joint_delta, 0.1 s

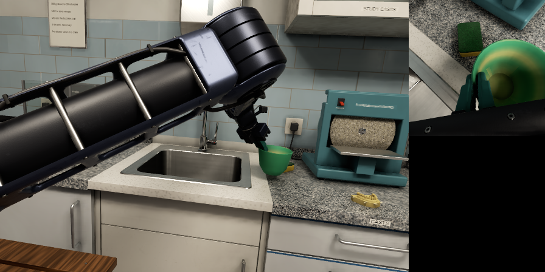R joints -28 62 66 77 -97 55 -121, 658 777 277, 50 44 -74, 76 -63 14, 6. Camera 564 -221 499, -14 97 -19, 99 15 6

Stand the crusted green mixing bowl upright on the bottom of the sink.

R463482501532493532559494
